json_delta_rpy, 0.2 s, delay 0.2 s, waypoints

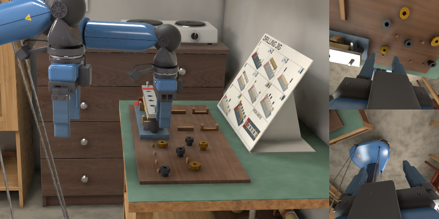R 244 -234 948, 0 0 -100, 0 -100 0, 94. L 426 140 830, -1 1 -100, 18 -98 -1, 46. Base. Camera 445 -1202 1295, -1 95 -31, 100 2 4

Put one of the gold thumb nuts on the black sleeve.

{"right": {"position": {"x": -0.4, "y": 0.1, "z": 1.2}}, "left": {"position": {"x": 0.0, "y": -0.2, "z": -22.9}, "rotation": {"roll": -0.3, "pitch": -0.4, "yaw": 0.3}}, "base": {"forward": -0.2, "left": -0.4, "turn_left": 0.0}}
